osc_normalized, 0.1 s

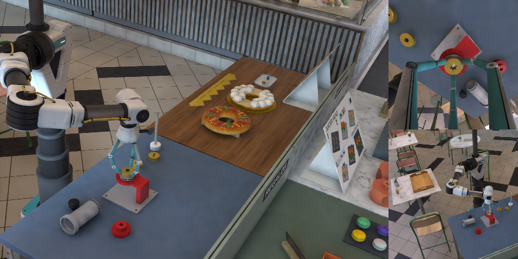R 473 -184 115, 0 0 -100, 10 -99 0, 41, tips 0 -27 199, 24 14 199, -23 14 199. Base. Camera 1108 -1410 1170, -26 81 -53, 93 36 9

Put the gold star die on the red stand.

[-0.001, 0.002, -0.005, 0.000, 0.000, 0.000, 0.70, 0.000, 0.000, 0.000, 0.000, 0.000, 0.000, 0.000, 0.000, 0.000, 0.000, 0.000, 0.000]
